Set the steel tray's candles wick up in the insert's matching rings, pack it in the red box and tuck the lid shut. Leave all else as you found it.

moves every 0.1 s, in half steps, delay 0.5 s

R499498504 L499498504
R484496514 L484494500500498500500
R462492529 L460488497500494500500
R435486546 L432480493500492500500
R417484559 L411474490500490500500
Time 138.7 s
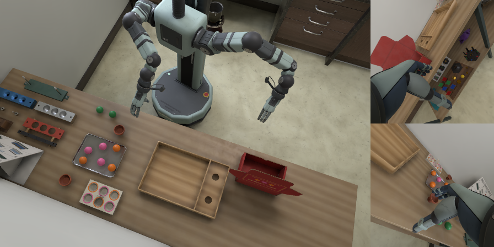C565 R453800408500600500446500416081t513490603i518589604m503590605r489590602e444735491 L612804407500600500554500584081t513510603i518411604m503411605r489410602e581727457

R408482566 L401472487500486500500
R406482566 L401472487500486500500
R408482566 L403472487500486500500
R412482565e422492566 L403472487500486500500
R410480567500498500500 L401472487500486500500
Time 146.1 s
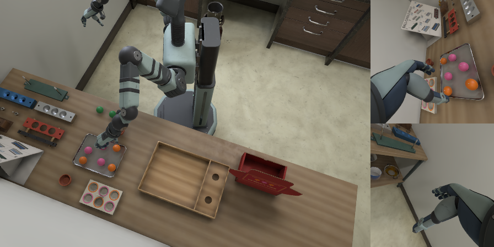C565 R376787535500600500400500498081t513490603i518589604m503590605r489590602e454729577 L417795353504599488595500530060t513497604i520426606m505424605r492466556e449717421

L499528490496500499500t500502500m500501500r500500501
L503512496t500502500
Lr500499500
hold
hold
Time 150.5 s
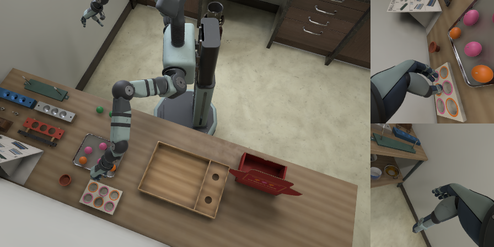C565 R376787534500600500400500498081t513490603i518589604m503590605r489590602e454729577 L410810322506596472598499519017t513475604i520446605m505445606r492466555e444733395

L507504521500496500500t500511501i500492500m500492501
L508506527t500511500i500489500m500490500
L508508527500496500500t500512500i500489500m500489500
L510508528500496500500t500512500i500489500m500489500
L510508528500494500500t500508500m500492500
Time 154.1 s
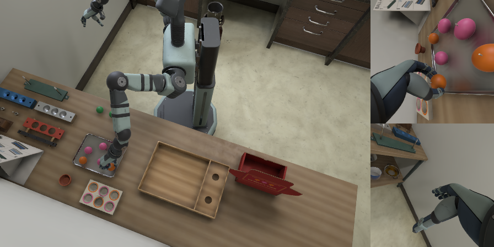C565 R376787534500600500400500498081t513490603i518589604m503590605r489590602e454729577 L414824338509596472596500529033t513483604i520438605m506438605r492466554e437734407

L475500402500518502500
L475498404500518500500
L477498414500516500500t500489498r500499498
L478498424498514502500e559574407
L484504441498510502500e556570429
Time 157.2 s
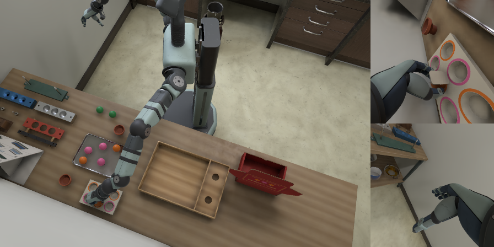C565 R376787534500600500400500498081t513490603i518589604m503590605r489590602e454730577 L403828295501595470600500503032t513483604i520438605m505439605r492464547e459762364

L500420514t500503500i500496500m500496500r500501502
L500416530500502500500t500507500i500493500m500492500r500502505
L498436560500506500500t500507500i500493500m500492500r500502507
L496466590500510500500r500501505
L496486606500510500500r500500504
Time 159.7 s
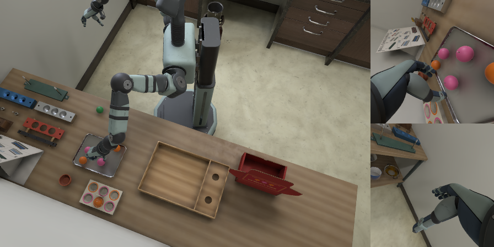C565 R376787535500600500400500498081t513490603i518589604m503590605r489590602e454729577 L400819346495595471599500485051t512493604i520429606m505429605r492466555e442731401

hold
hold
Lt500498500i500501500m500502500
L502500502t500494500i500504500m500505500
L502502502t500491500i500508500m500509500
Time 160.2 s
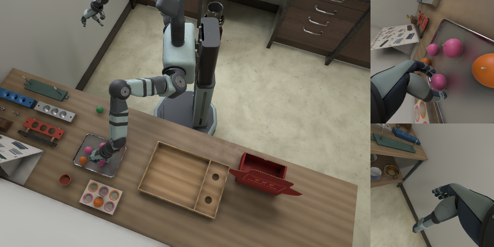C565 R376787534500600500400500498081t513490603i518589604m503590605r489590602e454729577 L400829345495595471599500485051t512493604i520429606m505429605r492466555e439737398

Lt500489500i500510500m500510500
L502502500t500489500i500511500m500511500
Lt500499500i500509500m500503500
L502500500t501497499i499501499m500502499
L502494500t501491498i499502499m500503498r500500498
L502472500t502488498
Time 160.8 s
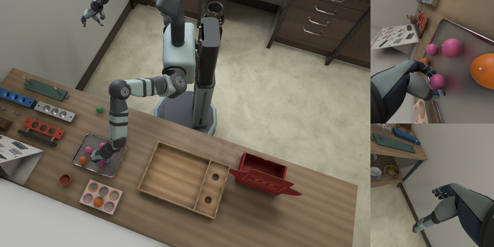C565 R376787535500600500400500498081t513490603i518589604m503590605r489590602e454729577 L400829345495595471599500485036t512485605i520436606m505437606r492466555e439737398

L502444498502500500500t501491499r500500497
L503422492t501493499e518468515
L507416479500502500500t500493499r500500498
L513434447500508500500r500500498
L519460418500512500500
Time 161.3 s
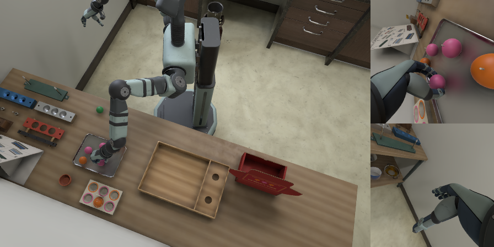C565 R376787534500600500400500498081t513490603i518589604m503590605r489590602e454729577 L400829345496595471599500485034t513485604i520438606m505438605r492466554e439737398

L526482397500514500500r500500498
L524492394500514500500t500492499i499504499m500504499r500500498
L524496396500514500500t500491499i499505499m500505499
L523498406500512502500t500489498r500499498
L519510434498508502500
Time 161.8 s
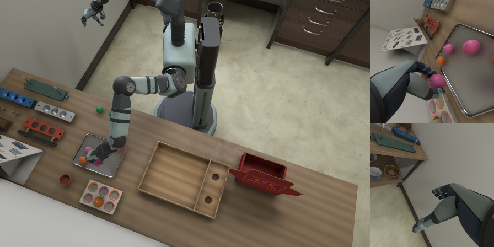C565 R376787535500600500400500498081t513490603i518589604m503590605r489590602e454730577 L401811338495596471598500481034t513484604i520438606m505438605r492466551e445730397

L511520461498506502500
L504514486r500499499
hold
hold
L502496502
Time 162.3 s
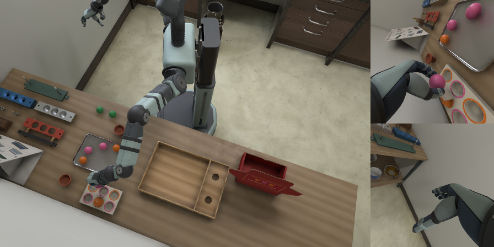C565 R376787534500600500400500498081t513490603i518589604m503590605r489590602e454730577 L407811311492596473595500470033t513484604i520438605m505438605r492465548e460743371

L502502500
L502522500
L502542502
L501556504
L499558504
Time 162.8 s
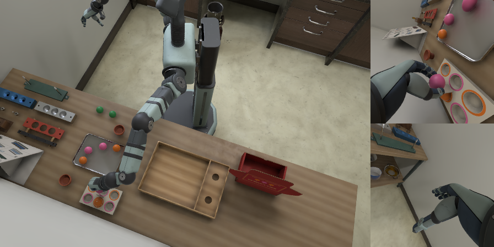C565 R376787535500600500400500498081t513490603i518589604m503590605r489590602e454730577 L408814308491596472595500468033t512484604i520438605m505438605r492464547e463750366

L502548502
L502532502
L504514503
hold
L502504502
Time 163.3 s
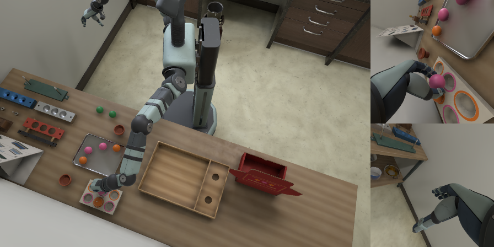C565 R376787534500600500400500498081t513490603i518589604m503590605r489590602e454730577 L408823308491596472595500468033t512484604i520438605m505438605r492464547e462754365

hold
Lt500492499i500503500m500504499
L504500503500500498500t500497500i500501500m500501500
L504498503t501500500i500499500m500499500
Lt501500500
L502492502t500501500i500498500m500499500
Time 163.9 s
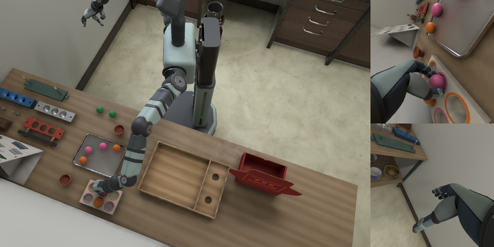C565 R376787535500600500400500498081t513490603i518589604m503590605r489590602e454730577 L408829308490596472595501468033t512484604i519439605m505438605r492464547e461758364

L502470502m500499500
L502442502t500503500i500496500m500497500
L503422508500498500500t500506500i500493500m500493500r500501502
L505416521502494500500t500506500i500493500m500492500r500501504
L507434549508484499500r500500505e473424553
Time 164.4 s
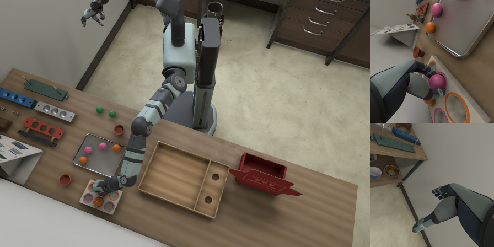C565 R376787534500600500400500498081t513490603i518589604m503590605r489590602e454730577 L408829308491596472595500468036t513486605i519438605m505437606r492464547e461758364

L514460577512472500500i501497500m501497500r500501505e451416580
L517482595514464500500r500501504
L520494604516462500500r500501503
L522502606518462500500r500500502
L522504606518462498500
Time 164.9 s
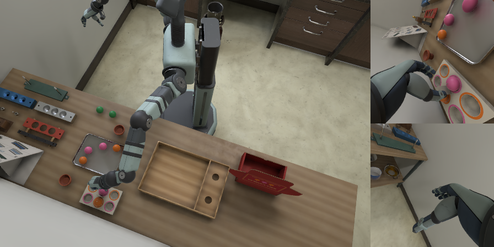C565 R376787534500600500400500498081t513490603i518589604m503590605r489590602e454730577 L408813311491596473596501471049t512492605i519430605m505430606r492465550e462748367

L522504604518462498500
L520504604518462498500
L519504595516466500500
L517506583514472500500
L513516556510480499500
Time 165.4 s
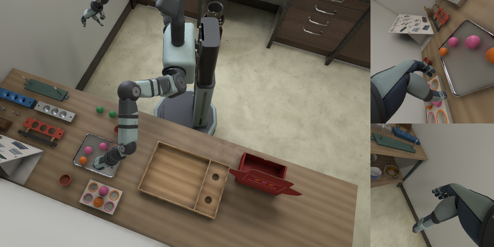C565 R376787534500600500400500498081t513490603i518589604m503590605r489590602e454729577 L413810339498599487600503507052t513493605i520428605m506428606r492466555e450726396

L508526531506488499500e479512523
L505522511
hold
L502500500
hold
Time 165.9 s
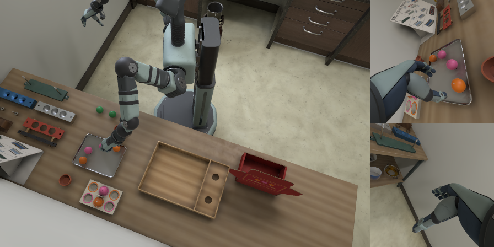C565 R376787535500600500400500498081t513490603i518589604m503590605r489590602e454729577 L417812361500600499594500533052t513493605i520428605m506428606r492466555e448720414

L502500500
L502516502
L502536502498500502500
L504546503
L502546502
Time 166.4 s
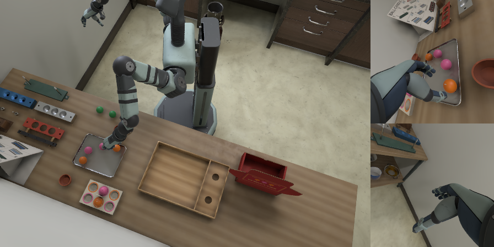C565 R376787535500600500400500498081t513490603i518589604m503590605r489590602e454729577 L418815363501600501593499536052t513493605i520428605m506428606r492466555e445722417

L502540502
L502530500
L502516500
hold
hold
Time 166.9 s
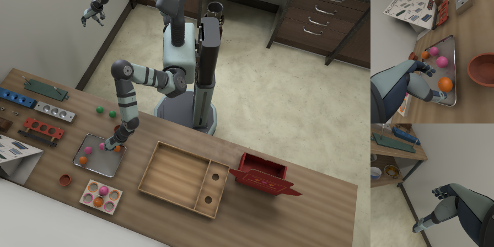C565 R376787535500600500400500498081t513490603i518589604m503590605r489590602e454729577 L417824364500600500593500536052t513493605i520428605m506428606r492466555e442726413

hold
L502500500t500497500i500504500m500504500
Lt500494500i500507500m500507500
L502502500t500491500i500510500m500510500
Lt500489500i500511500m500511500
L502502502t500489500i500511500m500511500
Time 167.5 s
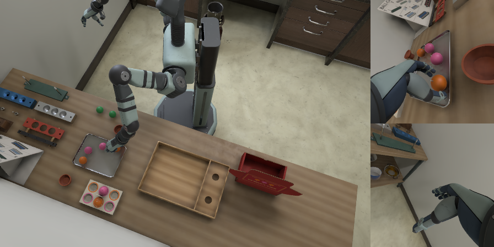C565 R376787535500600500400500498081t513490603i518589604m503590605r489590602e454729577 L417828364500600500593500536052t513493605i520428605m506428606r492466555e440729411

Lt500500499i499500500m500501499
Lt501495498i499500499m500502498
L504496501t501490498i499502499m499504498r500500497
L502472500t501488498i500504499
L502444498i500505499m500505498
L503422490498496500500t500489498i500506499m500507498r500500498
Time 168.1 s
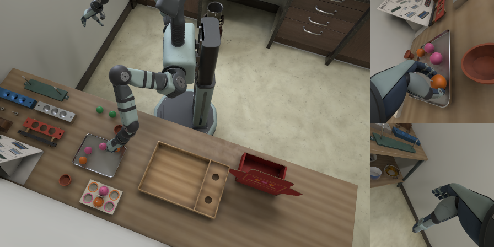C565 R376787535500600500400500498081t513490603i518589604m503590605r489590602e454729577 L417829364500600500593500536033t512485605i520439606m506439606r492466555e440729410

L503416476498494500500i499506499r500500498
L503436446500488500500r500500498e518484498
L507464416500482500500
L508488396500478500500t501490499i500504500m500506499r500500498
L509498390500478500500t500492499m500505499
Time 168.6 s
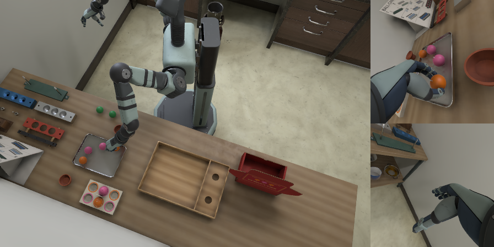C565 R376787534500600500400500498081t513490603i518589604m503590605r489590602e454729577 L417823364500600500593500536033t513484604i520439605m505439605r492466552e442726413

L511500390500478500500r500499498
L511498392500478500500
L509496392498478502500
L508498394498478502500t501491499i499504499r499499499
L508498398500478500500t501490499
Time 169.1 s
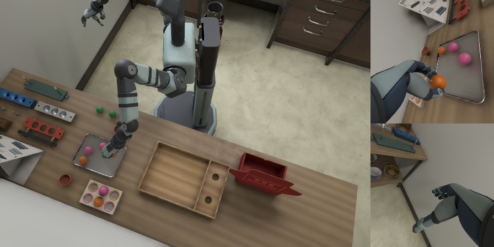C565 R376787535500600500400500498081t513490603i518589604m503590605r489590602e454729577 L418810348500600500588500548033t513484604i520439605m505439605r492466550e447722410

L509500406500480500500t501489498i499505499m500506498
L507512432498486500500t501490498
L505522462498492502500t501491498i500504499m500505498
L502518488498496502500t500492499m500505499
Lm500504499
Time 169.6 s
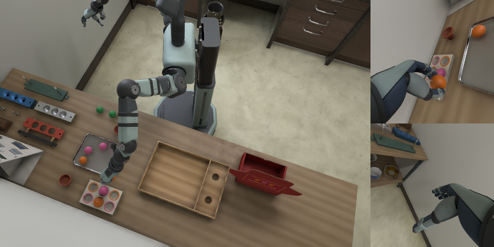C565 R376787534500600500400500498081t513490603i518589604m503590605r489590602e454729577 L421810319500600500576500564033t512485604i520439606m505439606r492465548e450729391

hold
hold
L502520500
L500542500
L500556500
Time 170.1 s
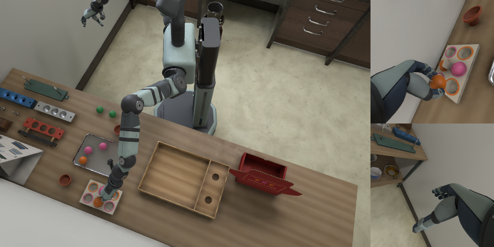C565 R376787534500600500400500498081t513490603i518589604m503590605r489590602e454730577 L422814303500600500569500573033t512485604i520440605m505439605r491464547e453737380

L502554500
L504544503
L502530502
L502514502
hold
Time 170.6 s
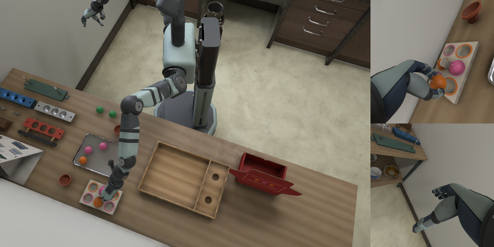C565 R376787534500600500400500498081t513490603i518589604m503590605r489590602e454729577 L421820303500600500569500573033t512485605i520440605m505439605r491464547e452740379

Lt501490499
hold
Lt501493499i499502500m500503499
Lt500498500i500501500m500501500
L502498502t500501500i501500500m500499500
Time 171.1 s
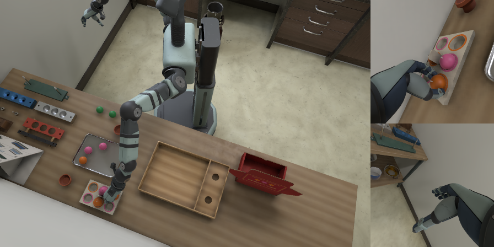C565 R376787534500600500400500498081t513490603i518589604m503590605r489590602e454729577 L421829303500600499569500573033t512485605i520440605m505439605r491464547e451744377

Li500499500
L502492502t500501500m500499500e494504503
L502470502t500501500i500499500m500499500
L502446502t500503500i500497500m500497500
L499424508t500506500i500493500m500493500r500501503
L498418516502498502500t500506500i500491500m500492500r501502505
L488432543503492505500r501502505
L478456572505486507500r500501505
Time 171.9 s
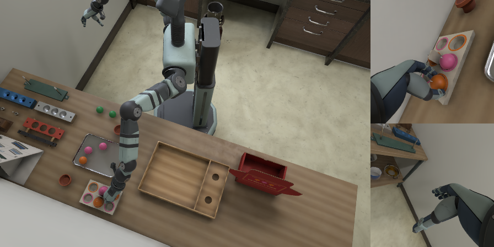C565 R376787534500600500400500498081t513490603i518589604m503590605r489590602e454730577 L421828303500600500569500573036t512487605i520438605m505438605r491464547e451744378

L471480591507482509500
L471494597507480511500t501500500i499500500
L470502601507480511500r500500501
L470502601507482511500
L470502601508482513500e476484586
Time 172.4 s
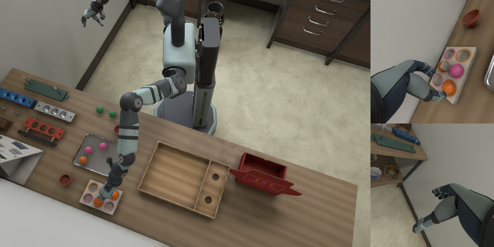C565 R376787534500600500400500498081t513490603i518589604m503590605r489590602e454730577 L420812307498600501567501574050t512493605i520430605m505430606r492466552e452734384

L470502599508480513500
L470504599509480511500
L470504599507482511500
L471504593507482511500
L474506585507484509500
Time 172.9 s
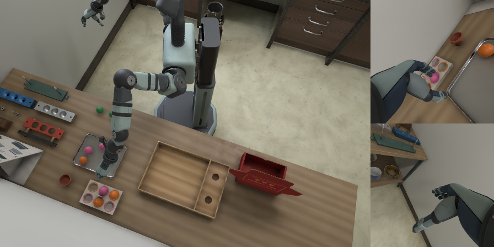C565 R376787534500600500400500498081t513490603i518589604m503590605r489590602e454730577 L411810332488599505553502585052t513493605i520429605m505429605r491466555e446725406

L482516560505488507500
L491526533503494505500
L498520512
hold
L502500500500500500500
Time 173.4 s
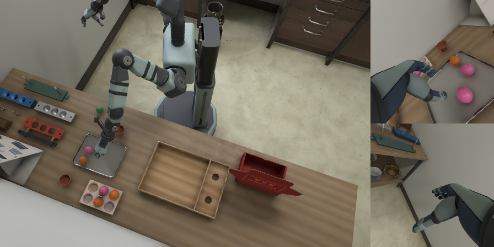C565 R376787535500600500400500498081t513490603i518589604m503590605r489590602e454729577 L403811358476597509538501593052t513493605i520429605m505429605r491466555e443723429

hold
hold
hold
hold
L502500498
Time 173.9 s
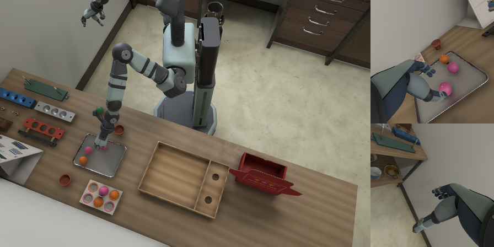C565 R376787535500600500400500498081t513490603i518589604m503590605r489590602e454729577 L400815366472596510532500595052t513493605i520429605m505429605r491466555e441725436

L503500496
hold
hold
hold
L500516500
L498536498
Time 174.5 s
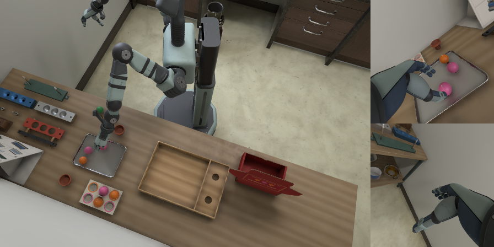C565 R376787535500600500400500498081t513490603i518589604m503590605r489590602e454729577 L400815366472596510532500595052t513493605i520429605m505429605r491466555e441725436

L498546498500498500500
L500546498
L502540500e474532497
L504530501
L502516500
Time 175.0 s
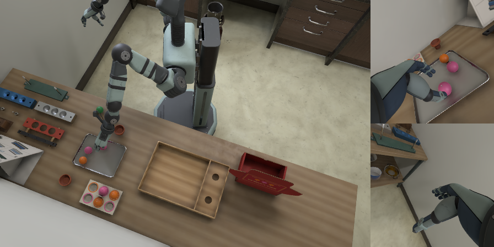C565 R376787535500600500400500498081t513490603i518589604m503590605r489590602e454729577 L400817366472596510532500595052t513493605i520429605m505429605r491466555e441726435

hold
hold
hold
L502500498t500497500i500503500m500504500
Lt500494500i500507500m500507500
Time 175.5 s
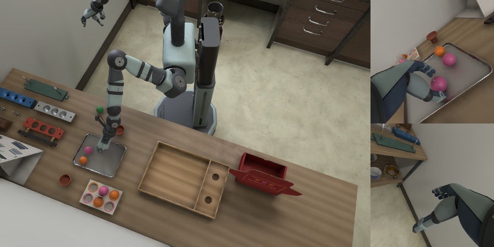C565 R376787535500600500400500498081t513490603i518589604m503590605r489590602e454729577 L399828366472596510531500595052t513493605i520429605m505429605r491466555e434733433

L502502500t500491500i500510500m500510500
L502502500t500489500i500511500m500511500
L502502500t500489500i500511500m500511500
L502502500t500500499i501500500m500501500
Lt500495498i500500499m500502498
L502496500t500489498i499502499m500504498r500500498
L502474500t500488498i499504499m499505498
